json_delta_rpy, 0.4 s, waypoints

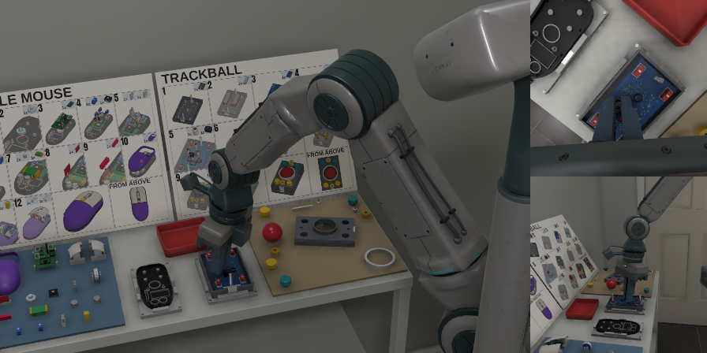R 551 143 862, 16 9 -98, 44 -90 -1, 6. Camera -543 784 1857, 70 -47 -54, -57 -82 -2

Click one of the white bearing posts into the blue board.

{"arm": {"position": {"x": 2.3, "y": 1.3, "z": -2.2}, "rotation": {"roll": -4.5, "pitch": 8.3, "yaw": -0.3}, "grip": 0.03}}
